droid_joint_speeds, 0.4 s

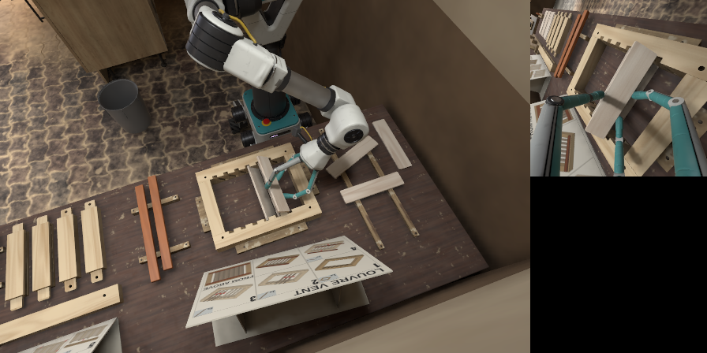R joints 128 9 -131 99 104 -93 -14, 622 -174 57, -1 -66 -75, 0 75 -66, 58, tips 0 -37 199, 30 18 199, -28 18 199. Torso joints 193. Base. Camera 1004 -291 930, -44 10 -89, 32 95 -5

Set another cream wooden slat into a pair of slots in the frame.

[-0.06, -0.05, 0.01, -0.05, -0.01, 0.00, 0.03, 0.76, 0.000, 0.000, 0.000, 0.000, 0.000, 0.000, 0.000, 0.000, 0.000, 0.000, 0.000, 0.000, 0.000]
